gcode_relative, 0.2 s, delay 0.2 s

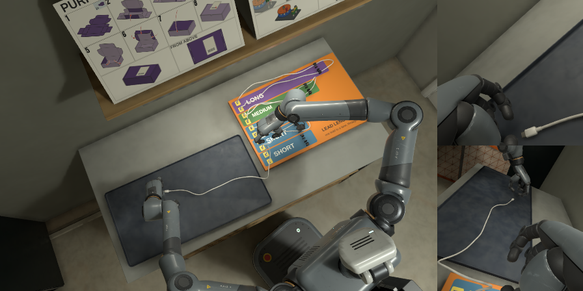R 536 -152 163, -20 9 -98, 44 90 -1, 18, tips 18 22 107, 26 70 109, 6 44 75, -13 40 66. L 677 317 37, -2 -1 -100, -93 36 1, 9, tips 17 -28 107, 26 -64 108, 6 -44 75, -13 -40 67. Base. Camera 286 218 1508, 25 -14 -96, -63 -77 -5

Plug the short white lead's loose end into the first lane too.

T2 G91 G1 X-1.3 Y-1.8 Z-11.3 A0.0 B0.0 C0.0 S6.5
T2 M100 (thumb) 0.4 0.9 0.6
T2 M100 (index) -0.2 -0.2 0.5
T2 M100 (middle) 0.0 -0.4 0.5
T2 M100 (ring) 0.0 0.8 0.5
